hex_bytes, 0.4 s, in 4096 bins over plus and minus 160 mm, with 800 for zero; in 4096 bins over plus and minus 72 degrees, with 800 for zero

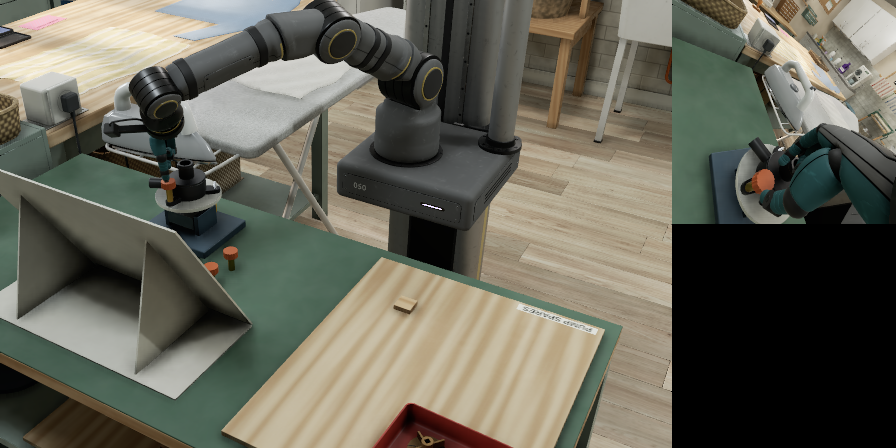R -292 654 1211, 0 100 0, -9 0 100, 21, tips 12 16 104, 13 63 105, 5 36 62. Base. Camera 811, 0 53 85, 100 -1 0

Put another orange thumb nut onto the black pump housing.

6F570C5EE8048014A1BD9800800800800800800800800800800800800
